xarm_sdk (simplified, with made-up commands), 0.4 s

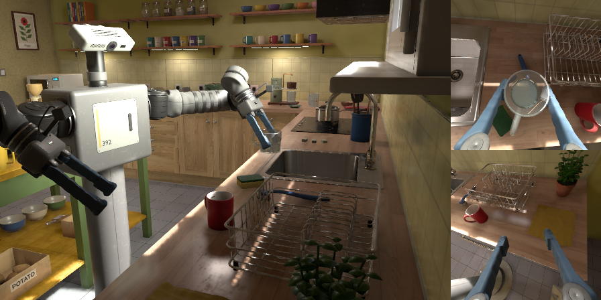R 502 -378 221, 56 47 -68, 64 -77 0, 83. L 528 304 200, 56 4 -83, 8 -100 0, 77. Camera 1104 -815 492, -55 80 -25, 83 56 -1
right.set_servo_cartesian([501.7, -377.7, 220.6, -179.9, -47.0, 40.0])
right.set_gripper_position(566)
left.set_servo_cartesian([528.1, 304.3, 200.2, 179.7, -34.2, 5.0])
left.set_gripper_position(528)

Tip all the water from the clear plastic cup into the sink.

right.set_servo_cartesian([501.8, -377.7, 220.5, -179.9, -46.9, 40.0])
left.set_servo_cartesian([515.8, 413.7, 177.5, 179.7, -33.9, 18.7])
left.set_gripper_position(509)
